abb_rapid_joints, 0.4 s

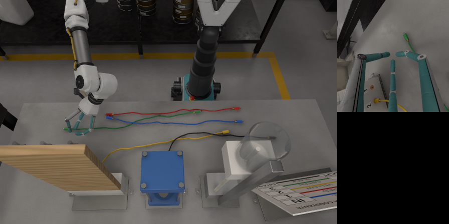R joints 101 70 -118 88 -132 67 95, 591 -619 866, 33 -58 -74, -36 65 -67, 20, tips 0 -17 200, 14 8 199, -14 8 200. Torso joints 353. Base. Camera 980 -196 1738, -50 -2 -87, -4 100 0
MoveAbsJ [101.0,69.7,-118.5,88.2,-131.7,66.9,95.2], vmax, fine, tool0;
g_MoveTo 20.1;
Set_thumb [0.0,-16.7,199.6];
Set_index [14.4,8.2,199.2];
Set_middle [-13.8,8.3,199.6];
Set_torso [352.6];
Set_base [0.0,0.0,0.0];

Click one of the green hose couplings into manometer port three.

MoveAbsJ [98.1,65.0,-120.2,78.9,-126.9,73.7,107.9], vmax, fine, tool0;
g_MoveTo 20.0;
Set_thumb [0.0,-16.6,199.5];
Set_index [15.1,9.0,200.0];
Set_middle [-14.6,9.0,199.6];
Set_torso [351.2];
Set_base [0.1,0.0,0.0];
